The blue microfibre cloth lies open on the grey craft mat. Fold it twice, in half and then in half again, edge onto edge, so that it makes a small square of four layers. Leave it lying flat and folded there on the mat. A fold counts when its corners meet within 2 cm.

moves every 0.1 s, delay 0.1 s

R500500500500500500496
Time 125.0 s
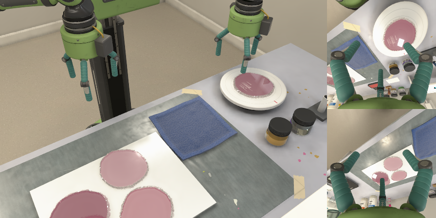C543 R457608390500600500584500554102e388561402 L549617426500600500584500554102e570574492

R504501501500501500500 L501500501
R510504502500504500486 L501500502
R523508505500509500500 L504500505
R538512507500515500486 L506500508
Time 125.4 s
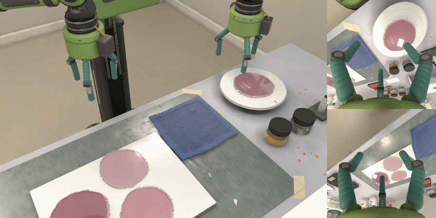C543 R459609390500600500586500551087e391561401 L549617427500600500584500554102e570574492

R550513510500520500500 L508500510
R556513511500522500487 L509500511
R558512512500523500500 L510500512
R558512512500523500487e556498496 L509500512
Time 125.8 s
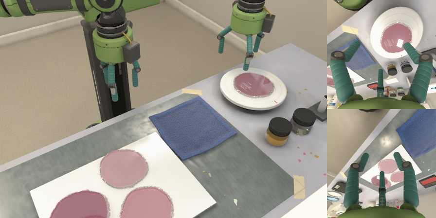C543 R474613393500600500595500533064e402561398 L552617430500600500584500554102e572574495

R558511512500523500500e557497500 L509500512
R558512512499523500487 L509500512
R558513512499523499500 L510500512
R558515512499523499487 L509500512
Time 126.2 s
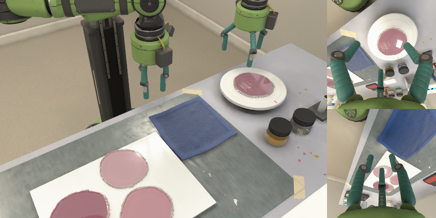C543 R495617397499600500600501504042e426560398 L555617434500600500584500554102e574575500

R558518512500523499500 L509500512
R558521512500523499500 L509500511
R558526512500523499500 L509500512
R558531511499523500500 L509500512
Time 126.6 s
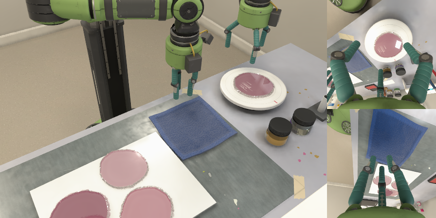C543 R512622400500600500598500481030e440563401 L558617438500600500584500554102e575575503

R554535511499521500500 L509500511
R549536510499519500500 L508500510
R538531508499515499500 L506500508
R527524505499511499500 L504500505
